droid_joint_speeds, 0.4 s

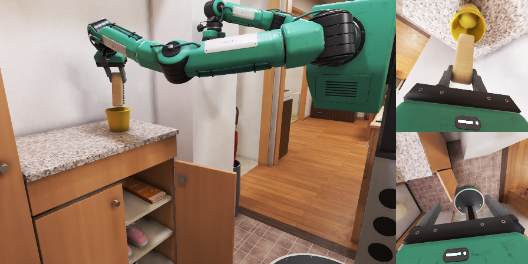R joints 109 12 -92 84 -72 94 -107, 577 37 615, 0 0 -100, 0 -100 0, 110. L joints 79 28 -39 40 73 -90 127, 846 349 542, 29 -45 -85, 84 54 0, 44. Torso joints 737. Camera -87 984 614, 60 -75 -27, -78 -62 0

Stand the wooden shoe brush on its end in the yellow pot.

[0.00, 0.00, 0.00, 0.00, 0.00, 0.00, 0.00, 0.00, -0.27, 0.03, 0.05, 0.09, -0.02, 0.17, -0.07, 0.69, 0.000]
